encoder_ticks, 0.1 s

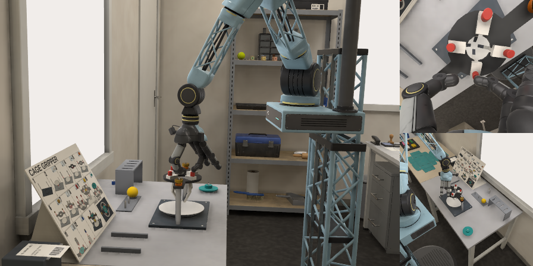R joints -58 42 -32 125 53 26 121, 505 262 179, 1 -1 -100, -73 -68 0, 29, tips 0 -28 158, 30 124 158, 0 25 160, -30 122 159. Torso joints 652. Base. Camera 515 1873 574, -3 -99 -15, -100 2 3
1387,2529,1681,3476,2646,2345,3424,29,0,-28,158,30,124,158,0,25,160,-30,122,159,652,0,0,2048

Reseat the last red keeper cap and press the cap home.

1399,2538,1697,3475,2659,2332,3411,30,0,-27,157,30,124,158,0,26,159,-30,126,156,652,0,0,2048
